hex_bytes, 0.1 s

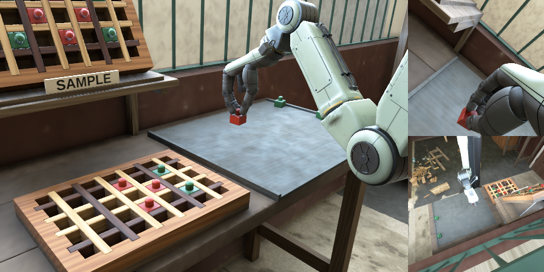R 98 277 889, 0 100 1, -73 -1 68, 6, tips 19 44 148, 30 68 150, 8 69 149, -14 52 68. Base. Camera 393, 1 37 93, 100 -3 0

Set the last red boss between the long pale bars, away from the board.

9227DE7FF807804827FFF800800800800800800800800800800800800800800800
